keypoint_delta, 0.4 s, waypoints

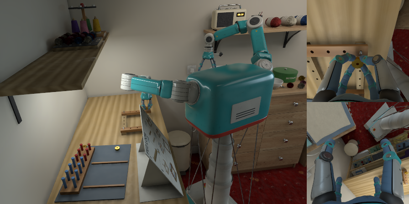R 374 483 1513, 0 100 0, -90 0 -43, 126, tips 0 -73 123, 72 0 123, 0 72 123, -72 0 123. L -82 723 1393, 0 100 0, 63 0 77, 20, tips 0 15 122, 16 0 123, 0 -18 122, -17 0 122. Base. Camera 792, -2 44 90, 100 5 0

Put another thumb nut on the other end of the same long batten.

R500500500 L507500516491500489509500512t500480488i471500480m500529481r529500480 B500500500
